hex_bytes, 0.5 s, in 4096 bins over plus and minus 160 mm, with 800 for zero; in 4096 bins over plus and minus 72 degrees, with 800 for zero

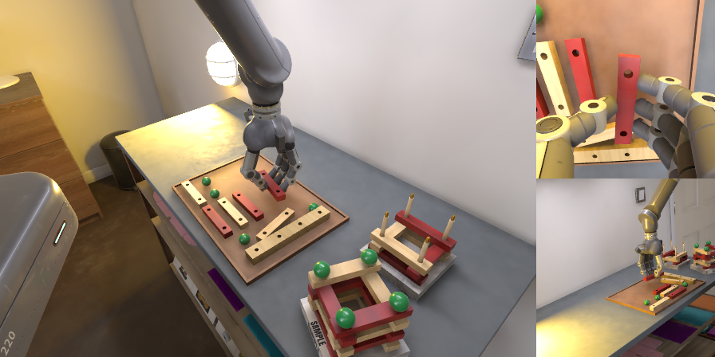R -23 455 600, -2 100 0, 89 2 46, 17, tips 0 -21 175, 30 20 178, 0 20 178, -30 19 178. Base. Camera 531, -4 60 80, 100 6 0

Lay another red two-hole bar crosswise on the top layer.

358AC755C85D829B0AFBE800800800800800800800800800800800800800800800
